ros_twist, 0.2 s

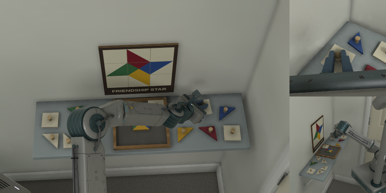R 751 75 62, 78 -14 -61, -17 -98 0, 14. Camera -99 -293 1641, 40 31 -86, 61 -79 0

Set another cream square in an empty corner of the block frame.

twist: {linear: {x: -0.224, y: 0.086, z: 0.030}, angular: {x: 0.00, y: -0.01, z: -0.09}}
gripper: {position: 0.007}
